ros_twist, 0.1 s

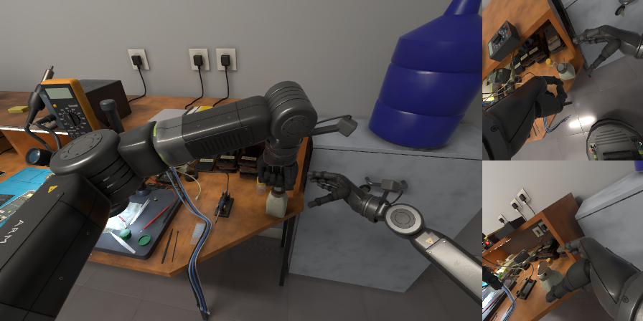R 643 -88 123, 9 95 -31, 99 -5 12, 96, tips 15 -13 123, 21 105 124, 3 106 126, -13 107 121, -27 101 104. L 507 -1 202, -34 -7 -94, -92 -18 34, 0, tips 32 -78 94, 29 -110 122, 5 -40 64, -10 -37 59, -22 -37 55. Camera 163 17 541, 80 18 -57, 19 -98 -3

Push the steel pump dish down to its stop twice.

right_twist: {linear: {x: 0.000, y: 0.000, z: 0.000}, angular: {x: 0.00, y: 0.00, z: 0.00}}
right_gripper: {position: 0.096}
right_thumb: {thumb_x: 0.000, thumb_y: 0.000, thumb_z: 0.000}
right_index: {index_x: 0.000, index_y: 0.000, index_z: 0.000}
right_middle: {middle_x: 0.000, middle_y: 0.000, middle_z: 0.000}
right_ring: {ring_x: 0.000, ring_y: 0.000, ring_z: 0.000}
right_little: {little_x: 0.000, little_y: 0.000, little_z: 0.000}
left_twist: {linear: {x: 0.000, y: 0.000, z: 0.000}, angular: {x: 0.00, y: 0.00, z: 0.00}}
left_gripper: {position: 0.000}
left_thumb: {thumb_x: 0.000, thumb_y: 0.000, thumb_z: 0.000}
left_index: {index_x: 0.000, index_y: 0.000, index_z: 0.000}
left_middle: {middle_x: 0.000, middle_y: 0.000, middle_z: 0.000}
left_ring: {ring_x: 0.000, ring_y: 0.000, ring_z: 0.000}
left_little: {little_x: 0.000, little_y: 0.000, little_z: 0.000}
